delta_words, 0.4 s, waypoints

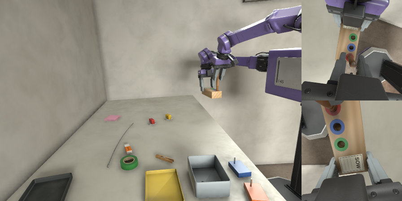R 342 245 1076, 2 98 -18, -99 -1 -14, 59. L 368 164 980, -5 93 37, 99 1 13, 26. Base. Camera 378, -2 26 96, 100 8 0

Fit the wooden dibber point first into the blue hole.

R up 1 tipaway 0 close 10 L away 7 tipnear 4 tipright 1
